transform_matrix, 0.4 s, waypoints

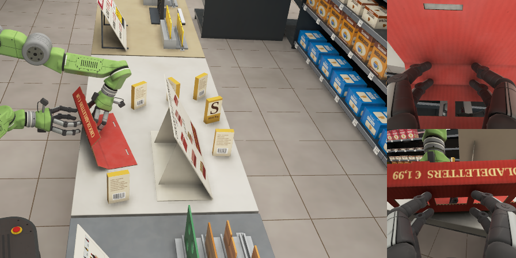R 420 20 880, 98 3 -18, 3 -100 -1, 73, tips 18 -44 146, 18 44 146, -18 44 146, -18 -44 147. L 488 68 826, -45 -1 -89, 3 -100 0, 73, tips 19 44 147, 18 -45 147, -18 -44 146, -18 44 146. Base. Camera 250 -1498 1864, 34 76 -55, 93 -34 9
right matrix: 0.179 0.027 0.983 0.420 0.000 -1.000 0.028 0.020 0.984 -0.005 -0.179 0.880; gripper: 0.073; thumb: 0.018 -0.044 0.146; index: 0.018 0.044 0.146; middle: -0.018 0.044 0.146; ring: -0.018 -0.044 0.147
left matrix: 0.890 0.035 -0.454 0.488 0.033 -0.999 -0.012 0.068 -0.454 -0.004 -0.891 0.826; gripper: 0.073; thumb: 0.019 0.044 0.147; index: 0.018 -0.045 0.147; middle: -0.018 -0.044 0.146; ring: -0.018 0.044 0.146
base: 0.000 0.000 0.000

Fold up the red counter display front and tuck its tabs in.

right matrix: 0.206 0.034 0.978 0.397 0.006 -0.999 0.034 0.019 0.979 -0.001 -0.206 0.858; gripper: 0.072; thumb: 0.018 -0.044 0.147; index: 0.018 0.044 0.147
left matrix: 0.886 0.027 -0.463 0.482 0.022 -1.000 -0.016 0.069 -0.464 0.004 -0.886 0.816; gripper: 0.071; thumb: 0.018 0.044 0.146; index: 0.018 -0.042 0.148; middle: -0.018 -0.044 0.147; ring: -0.018 0.044 0.147
